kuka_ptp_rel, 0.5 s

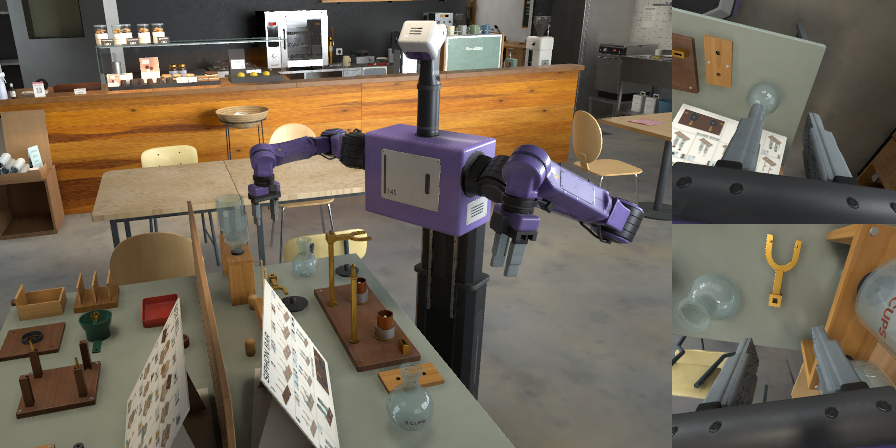R joints 102 129 78 135 42 115 -111, 247 -492 241, -1 -4 -100, 98 -19 0, 54. L joints 149 104 59 124 -28 -143 54, 362 418 389, 13 -7 -99, 48 88 0, 40. Torso joints 820. Base. Camera 1408 933 917, -68 -64 -36, -68 73 -2

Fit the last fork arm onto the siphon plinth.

R: PTP_REL {A1 8.04, A2 3.49, A3 -22.87, A4 -9.22, A5 -5.57, A6 -16.35, A7 14.62}
R: GRIP(40.2)
L: PTP_REL {A1 0.02, A2 0.22, A3 -0.16, A4 0.14, A5 -0.28, A6 0.11, A7 -0.14}
SET_torso({t1 1.4})
